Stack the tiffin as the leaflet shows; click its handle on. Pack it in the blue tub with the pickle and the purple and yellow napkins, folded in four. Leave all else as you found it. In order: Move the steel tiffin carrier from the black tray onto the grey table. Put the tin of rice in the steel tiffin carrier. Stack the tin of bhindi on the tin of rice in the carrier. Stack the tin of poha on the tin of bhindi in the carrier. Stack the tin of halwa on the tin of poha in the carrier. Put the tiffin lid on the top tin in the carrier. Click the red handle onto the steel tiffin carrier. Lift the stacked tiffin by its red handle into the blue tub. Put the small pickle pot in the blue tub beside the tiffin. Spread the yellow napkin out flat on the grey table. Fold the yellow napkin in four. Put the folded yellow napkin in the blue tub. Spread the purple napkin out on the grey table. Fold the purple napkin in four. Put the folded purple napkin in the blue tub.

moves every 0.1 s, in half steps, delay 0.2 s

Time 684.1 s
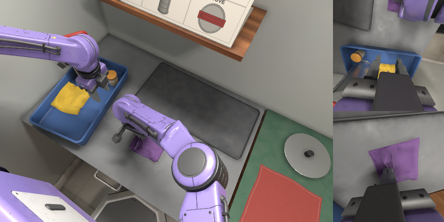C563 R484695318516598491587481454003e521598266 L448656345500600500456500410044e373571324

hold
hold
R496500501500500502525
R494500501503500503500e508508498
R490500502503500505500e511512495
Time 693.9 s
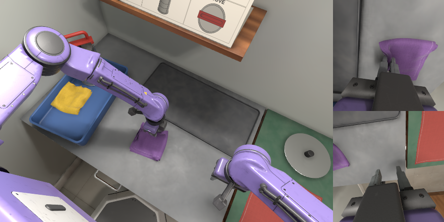C563 R551662270500600500589500453044e587573202 L496699323497600494456493410011e434590333

L497506495
hold
L497506495498500500497
L495506495
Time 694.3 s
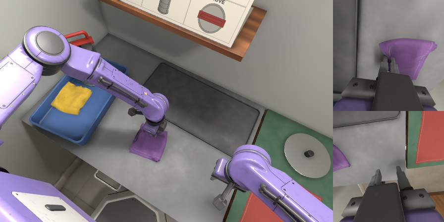C563 R551662270500600500589500453044e587573202 L496698323497600493456493410009e434589333

L495508497500500500497
hold
hold
hold
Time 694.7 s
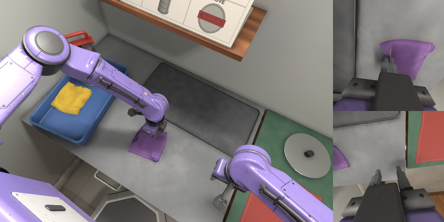C563 R551662270500600500589500453044e587573202 L496698322497600493457492410003e434589333

L498500499
hold
L495494497502502500500
L495486495503502497500
L494476493505502497500
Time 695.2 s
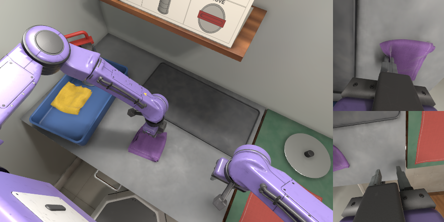C563 R551662270500600500589500453044e587573202 L496698322497600493456493410003e434589333

L496470493505500497500
L496468491505500497500
L494470491
L494472491504500499500
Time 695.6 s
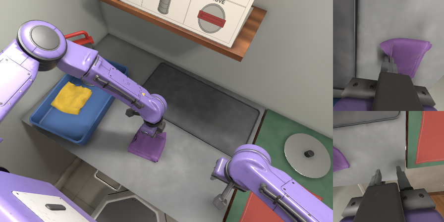C563 R551662270500600500589500454044e587573202 L495696321498600495456495411003e433585333

L496474493504500499500
L497480495504500499500
L497486497
Le494498501
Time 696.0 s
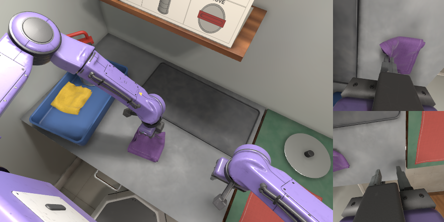C563 R551662270500600500589500453044e587573202 L494690319499600498456498410003e432581334

hold
hold
hold
hold
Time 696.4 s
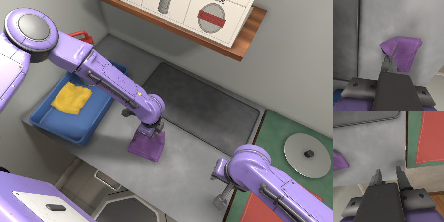C563 R551662270500600500589500454044e587573202 L494689319500600499456499410003e431580334

L500496498
L499492496
L496484493
L495476489
L492468485
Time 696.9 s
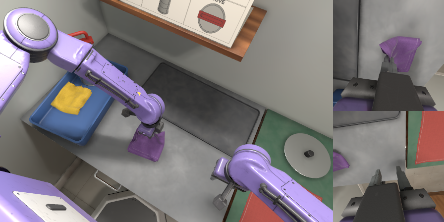C563 R551662270500600500589500453044e587573202 L493688319500600499456499410003e431579334

L492464483
L492462483502500500500e486474501
L490460482e482478502
L490460482e485472499
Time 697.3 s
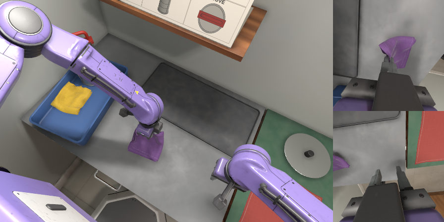C563 R551662270500600500589500453044e587573202 L492683316500600500456500410003e430575334

L490460484e485472499
L490460484
L490458484
L488460484
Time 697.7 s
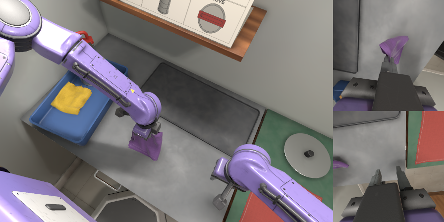C563 R550662270500600500589500454044e587573202 L491677314500600501456501410003e427571334

L487460487
L485460487
L486460491
L483462498e471480499
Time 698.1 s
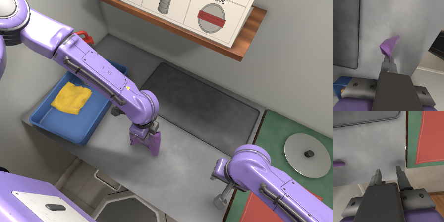C563 R551662270500600500589500453044e587573202 L489669311500600501456501410003e425566334

L478466503
L476468510
L473468515
L473468517
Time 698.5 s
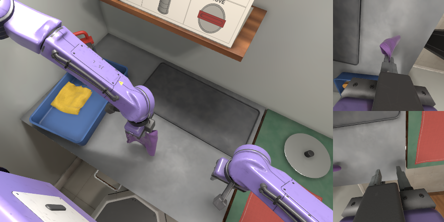C563 R551662270500600500589500454044e587573202 L486663311500600500456500410003e420562333

L474470519
L476472518
L477476516
L482482512
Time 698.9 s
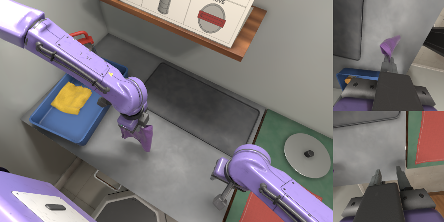C563 R551662270500600500589500454044e587573202 L481658314500600500455500410003e413559333

L487488507
hold
hold
hold
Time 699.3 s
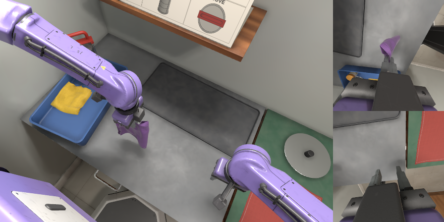C563 R550662270500600500589500453044e587573202 L479655316500600500456500410003e408558332

hold
Le512476491
Le530446478
Le547422464
L500498500e557412454
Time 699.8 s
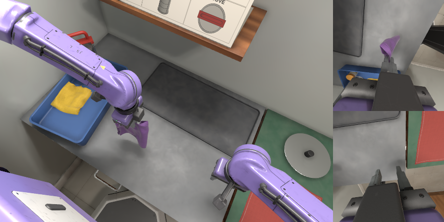C563 R550662270500600500589500453044e587573202 L478655316500600500456500410003e408557332

Le561416446
Le564422442
L499498502e550442453
L499498502500498500500e530466470
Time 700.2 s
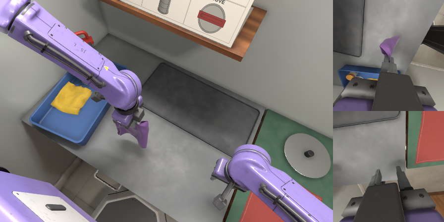C563 R551662270500600500589500453044e587573202 L478655315500600500455500411003e417544325

hold
hold
hold
hold
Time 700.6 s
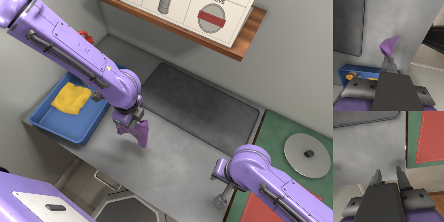C563 R551662270500600500589500453044e587573202 L478655316500600500456500410003e423536319

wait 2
L499498502
L493496506
L487492513
L479488517
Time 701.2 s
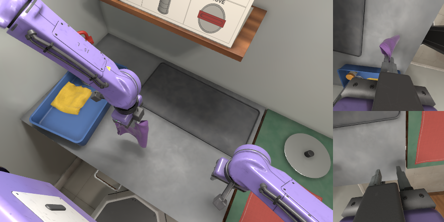C563 R551662270500600500589500454044e587573202 L478655316500600500456500410003e423536319

L473484523
L468482528
L464480531
L464480531
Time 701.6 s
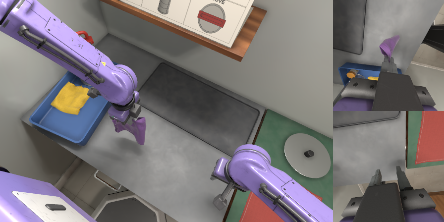C563 R551662270500600500589500453044e587573202 L476653318500600500456500410003e419536319

L464478529
L464480529
L462482530
L460486530e444508499
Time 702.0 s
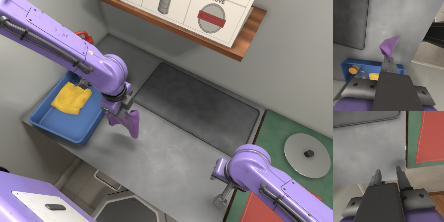C563 R551662270500600500589500453044e587573202 L470650323500600500456500410003e411535319

L459490528500500500500e446510498
L457494529
L457496527
L457498527
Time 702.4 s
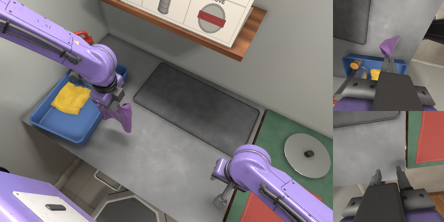C563 R551662270500600500589500453044e587573202 L463647328500600500456500410003e401536319

L457498525
L457498527500498500500
L455498527
L455498527
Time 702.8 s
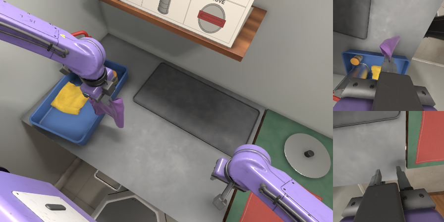C563 R551662270500600500589500453044e587573202 L456647333501600500456500410003e394537318

L455500525e457514492
L455500525e459514491
L455500525e458514489
L454500523500498502500e462512486
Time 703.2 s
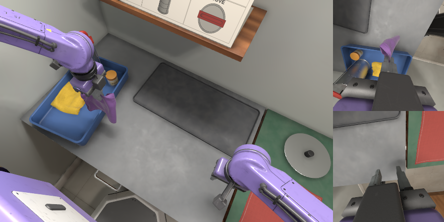C563 R551662270500600500589500453044e587573202 L450646337501600500457500410003e386539316

L454500521
L453502517
L453502517
L451502518500498500500
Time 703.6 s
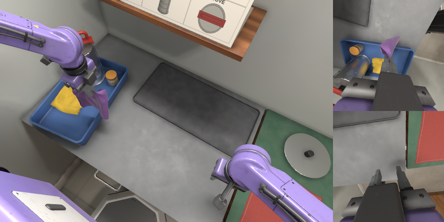C563 R551662270500600500589500454044e587573202 L442646341501600500457500410003e379541314

L451502518
L450502516
L452504515e497480480
L452504515e522458480
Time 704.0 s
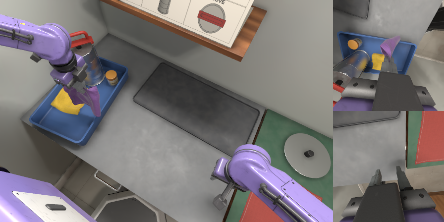C563 R551662270500600500589500453044e587573202 L433647344501600500458500409003e373542311

L454504513e537448481
L456508506e533456484
L462514497e524470488
L466522486500498500500e517480492
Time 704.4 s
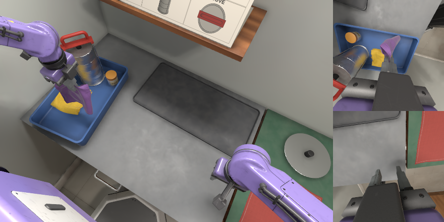C563 R550662270500600500589500454044e587573202 L425648347500600500458500409003e375538307

L470528478e520484497
L473532474e527482500
L475532471e534482504
L478534470e539482507
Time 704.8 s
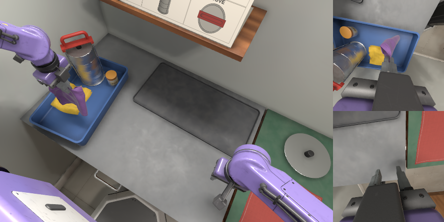C563 R550662270500600500589500453044e587573202 L419651345501600500459500409003e378534306

L479536472e544486514
L481538474e548492519
L484538477
L490536482
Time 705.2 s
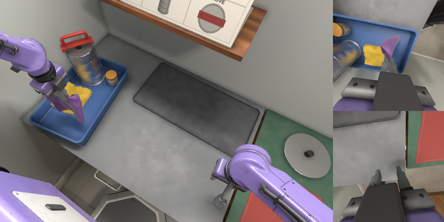C563 R551662270500600500589500453044e587573202 L415656340500600500459500409003e384531307

L492528485
L496518491
L497510495
hold
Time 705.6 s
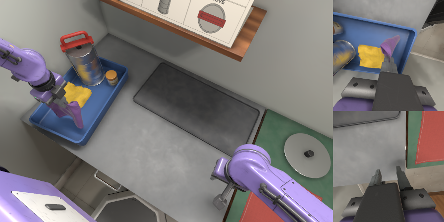C563 R551662270500600500589500454044e587573202 L413662337500600500459500409003e390531311

hold
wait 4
L500504498
L500510498
L500516498
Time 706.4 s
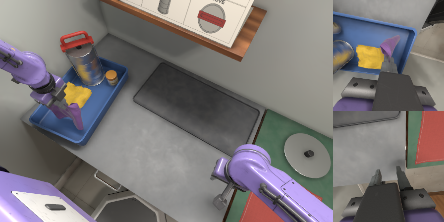C563 R551662270500600500589500453044e587573202 L413664337500600500459500409003e391532312

L500520498
L500522498
L498524500
L499524502502500501500
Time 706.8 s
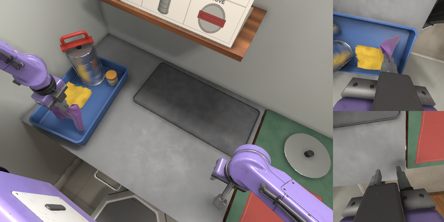C563 R551662270500600500589500453044e587573202 L413666336500600500459500409003e392533313

L501524504
L501524506
L504524507
L504522509
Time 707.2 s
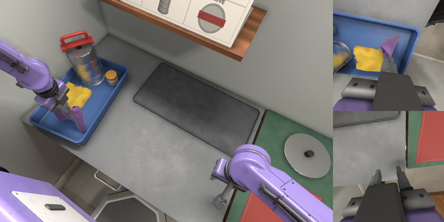C563 R550662270500600500589500454044e587573202 L412670336500600500459500409003e396535317

L504522509
L505522511
L505522511
L505520513
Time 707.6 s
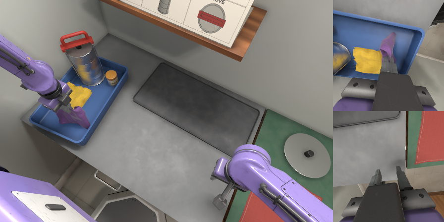C563 R551662270500600500589500454044e587573202 L413674338500600501459500409003e399538320

L505520513
L506520515
L508520515
L508520515
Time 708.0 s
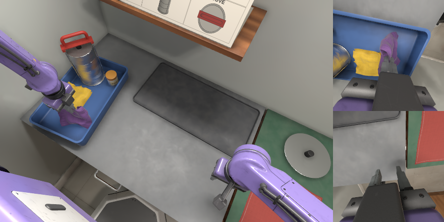C563 R551662270500600500589500454044e587573202 L414678340500600501459500409003e401541323

L507518513
L505516511
L502510510
L503508505
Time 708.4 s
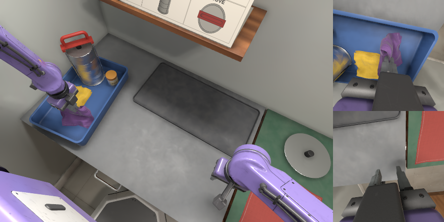C563 R551662270500600500589500453044e587573202 L415681342500600500459500409003e402545325

L501504504
hold
hold
hold
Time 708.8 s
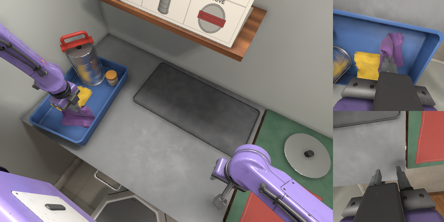C563 R550662270500600500589500453044e587573202 L416683343500600501459500409003e402546326

L500500502
L503502503
L504504507
L505506511
L506508515498500500500
L509510519
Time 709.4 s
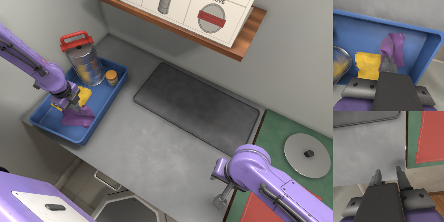C563 R551662270500600500589500453044e587573202 L416683344500600501459501409003e402547327

L509512520
L509512520
L509512520
L509512520
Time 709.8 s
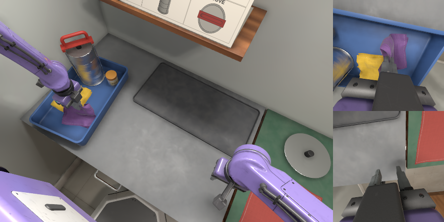C563 R550662270500600500589500454044e587573202 L417685347499600500459500409003e400550328

L511512520
L509514520
L509514519
L509514519
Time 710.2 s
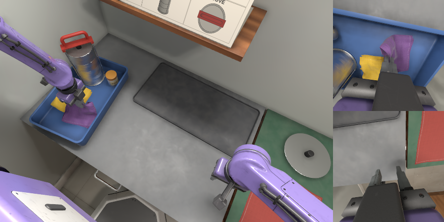C563 R551662270500600500589500454044e587573202 L418686350499600500459499409003e400553329

L509514519
L509512520
L509514519
L509512520500500498500
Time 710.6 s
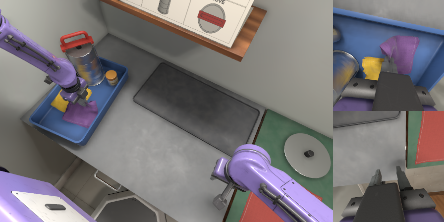C563 R551662270500600500589500453044e587573202 L420689354499600500459500409003e400556331

L509514520
L509512520
L509510519
L508508517
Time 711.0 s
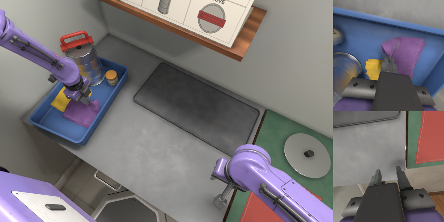C563 R551662270500600500589500453044e587573202 L421691356500600499459499409003e399559332

L505506513
L504504509
hold
hold
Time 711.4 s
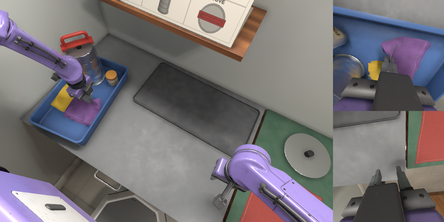C563 R551662270500600500589500453044e587573202 L423693359500600499459499409003e399562333

hold
L500502500
L500504502
L503508503
L503510503502500501500
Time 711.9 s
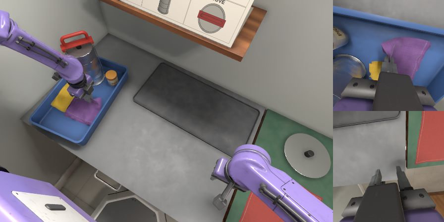C563 R551662270500600500589500453044e587573202 L423693360500600499459500409003e399563333

L503510505
L503506503502500501519
L500504502
hold
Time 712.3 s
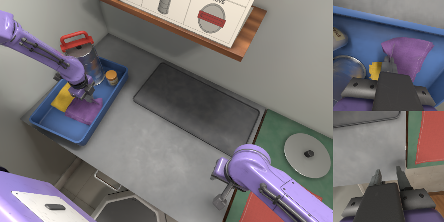C563 R550662270500600500589500454044e587573202 L424695361500600500459500409003e401564333

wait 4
L502500501
L505500503
L509500504500502500500
L512500505500506500500
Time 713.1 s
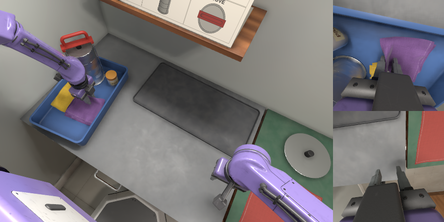C563 R551662270500600500589500453044e587573202 L424695361499600500459500409022e401564333

L516500508500508500500
L519500510500508500500
L521500509500508500500
L521500509500508500500
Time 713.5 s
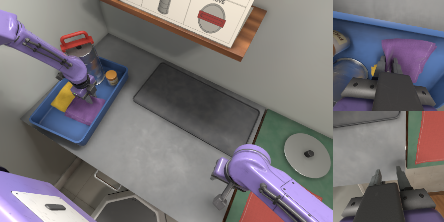C563 R551662270500600500589500453044e587573202 L425695362499600500457500410022e402565334

L519498510500508500500
L519494510500508500500
L519488510
L516482506500504500500
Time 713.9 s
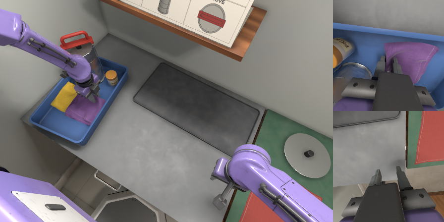C563 R551662270500600500589500453044e587573202 L429695364499600500453500412022e403566334

L513474501
L510466498
L506460492e485470489
L502454489500498500500e480464486
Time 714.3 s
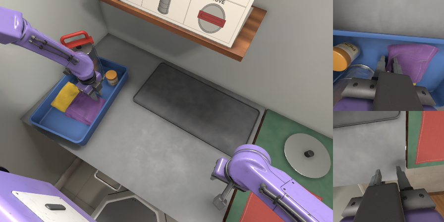C563 R551662270500600500589500453044e587573202 L431693365499600500450500413022e404565334

L498452482e480460484
L495450479500496500500e483454481
L494454477e485456481
L495458479500496500500e487462480
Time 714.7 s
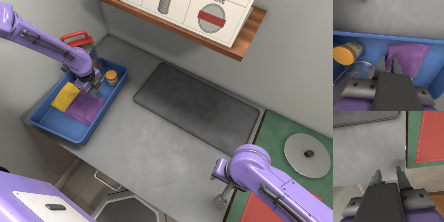C563 R551662270500600500589500454044e587573202 L432686364500600501451500413022e401559332

L494468485e490472486
L495478489e493480489
L497488495498498500500e497490495
hold
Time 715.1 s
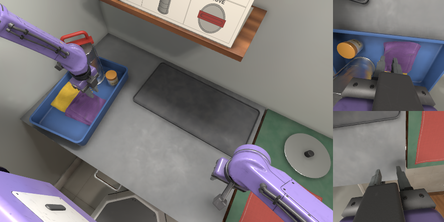C563 R551662270500600500589500454044e587573202 L431679360500600501452501412022e399552329

hold
hold
L501494496500500500508
L500486492
